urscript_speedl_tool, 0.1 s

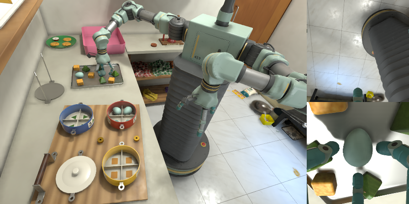R -269 700 994, 0 100 0, 55 0 83, 59, tips 0 -38 147, 32 19 146, -32 19 147. L 227 495 452, 0 100 0, -83 0 56, 142, tips 0 82 147, 71 -41 147, -71 -41 147. Base. Camera 732, 7 69 72, 99 -10 0

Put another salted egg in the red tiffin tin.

speedl(in_tool([0.000, 0.000, 0.000, 0.00, 0.00, 0.00]), a=5) # right
rq_move(156) # right
set_thumb([0.000, 0.021, 0.005]) # right
set_index([-0.010, -0.005, 0.005]) # right
set_middle([0.000, 0.000, 0.000]) # right
speedl(in_tool([0.000, 0.000, 0.000, 0.00, 0.00, 0.00]), a=5) # left
rq_move(0) # left
set_thumb([0.000, 0.000, 0.000]) # left
set_index([0.000, 0.000, 0.000]) # left
set_middle([0.000, 0.000, 0.000]) # left
set_base([0.000, 0.000, 0.00])
